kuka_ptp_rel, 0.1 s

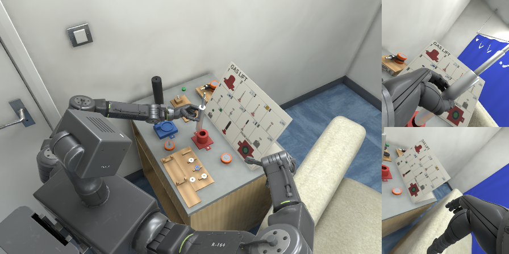R joints -4 133 -1 123 97 -33 46, 467 -325 1046, 0 0 -100, 100 0 0, 81, tips 13 -10 103, 18 89 104, 3 90 105, -11 90 102, -24 88 86. L joints 73 42 -100 82 56 19 106, 626 64 926, 4 -99 -14, -100 -4 -3, 22, tips 13 -23 104, 20 -57 106, 6 -57 105, -9 -36 47, -18 -35 43. Torso joints 673. Base. Camera -88 -389 1865, 53 37 -77, 56 -83 -1

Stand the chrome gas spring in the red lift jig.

L: PTP_REL {A1 -0.75, A2 -0.86, A3 0.04, A4 -1.61, A5 0.25, A6 1.21, A7 0.71}
L: GRIP(6.8)
